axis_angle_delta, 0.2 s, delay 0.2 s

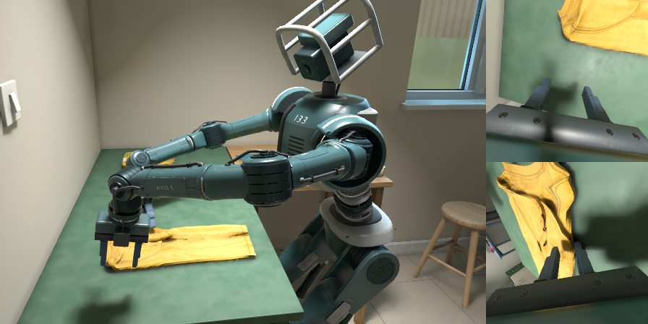R 531 -42 28, -20 60 -77, 23 -74 -64, 28. L 581 246 94, 17 -17 -97, -99 -6 -16, 58. Base. Camera 436 1079 616, -15 -93 -33, -99 15 3

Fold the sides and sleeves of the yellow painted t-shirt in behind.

right position: -0.1 0.5 0.9
left position: 0.0 0.0 0.0
base: 0.0 0.0 0.0
